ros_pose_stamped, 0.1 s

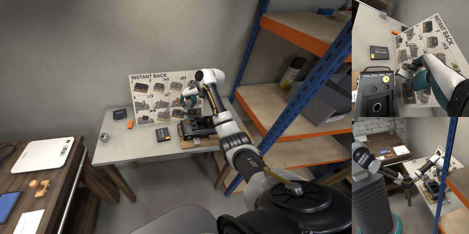R 574 -360 1001, 0 0 -100, 78 63 1, 15, tips 15 32 124, 24 61 125, 6 62 125, -10 43 56, -22 42 51. Base. Head -26 46. Camera 66 -43 1537, 63 -30 -72, -44 -90 0
pose: {position: {x: 0.5738, y: -0.3595, z: 1.0011}, orientation: {x: 0.430, y: 0.903, z: 0.003, w: 0.001}}
gripper: {position: 0.0147}
thumb: {thumb_x: 0.0150, thumb_y: 0.0318, thumb_z: 0.1238}
index: {index_x: 0.0237, index_y: 0.0615, index_z: 0.1252}
middle: {middle_x: 0.0063, middle_y: 0.0616, middle_z: 0.1249}
ring: {ring_x: -0.0098, ring_y: 0.0433, ring_z: 0.0556}
little: {little_x: -0.0219, little_y: 0.0418, little_z: 0.0507}
base: {forward: 0.0000, left: 0.0000, turn_left: 0.000}
head: {pan: -0.451, tilt: 0.798}

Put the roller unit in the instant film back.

pose: {position: {x: 0.5737, y: -0.3584, z: 1.0016}, orientation: {x: 0.429, y: 0.903, z: 0.002, w: 0.001}}
gripper: {position: 0.0004}
thumb: {thumb_x: 0.0170, thumb_y: 0.0513, thumb_z: 0.1171}
index: {index_x: 0.0219, index_y: 0.0519, index_z: 0.1224}
middle: {middle_x: 0.0057, middle_y: 0.0520, middle_z: 0.1209}
ring: {ring_x: -0.0099, ring_y: 0.0427, ring_z: 0.0556}
little: {little_x: -0.0213, little_y: 0.0414, little_z: 0.0511}
base: {forward: -0.0045, left: -0.0085, turn_left: -0.052}
